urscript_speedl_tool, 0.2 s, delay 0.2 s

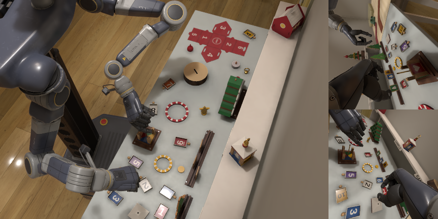R -168 1053 348, 0 100 0, 93 0 36, 7, tips 15 31 124, 15 62 125, 6 44 75, -10 40 66, -22 39 59. L -100 1069 588, 71 69 -9, 12 0 99, 36, tips 15 -13 124, 15 -85 125, 6 -44 74, -10 -40 66, -21 -39 60. Base. Camera 1208, -4 86 51, 100 4 0

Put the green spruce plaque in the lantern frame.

speedl(in_tool([0.000, 0.000, 0.000, 0.00, 0.00, 0.00]), a=5) # right
rq_move(235) # right
set_thumb([0.000, 0.000, 0.000]) # right
set_index([0.000, 0.000, 0.000]) # right
set_middle([0.000, 0.000, 0.000]) # right
set_ring([0.000, 0.000, 0.000]) # right
set_little([0.000, 0.000, 0.000]) # right
speedl(in_tool([-0.087, -0.042, 0.085, -0.56, 0.69, -0.87]), a=5) # left
rq_move(218) # left
set_thumb([0.000, -0.021, 0.000]) # left
set_index([0.000, 0.036, 0.001]) # left
set_middle([0.000, 0.000, 0.000]) # left
set_ring([0.000, 0.000, 0.000]) # left
set_little([0.000, 0.000, 0.000]) # left
set_base([0.000, 0.000, 0.00])
